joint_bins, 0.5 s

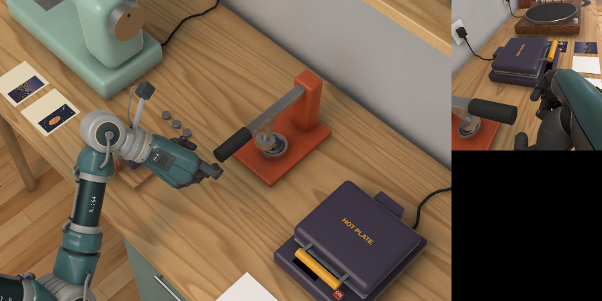R joints 29 15 -19 109 -26 -102 109, 613 -234 174, 70 0 -71, 0 -100 0, 31, tips 16 16 107, 16 79 108, 6 44 74, -10 40 66, -22 39 59. Torso joints 675. Camera 99 -852 1378, 38 41 -83, 72 -70 -2

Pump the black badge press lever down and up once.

174 114 126 53 133 151 129 81 128 128 128 128 128 128 128 128 128 128 128 128 128 128 128 128
